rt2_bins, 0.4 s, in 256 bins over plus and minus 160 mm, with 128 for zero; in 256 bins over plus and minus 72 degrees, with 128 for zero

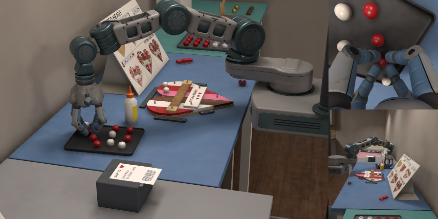R 654 303 24, 0 0 -100, 95 -32 0, 17, tips 0 -20 155, 18 0 155, 0 17 155, -18 0 155. Base. Camera 2 1707 783, 25 -87 -41, -96 -27 -1

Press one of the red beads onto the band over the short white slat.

0 128 128 149 128 128 128 221 128 126 128 131 128 129 128 131 129 125 128 129 128 128 128
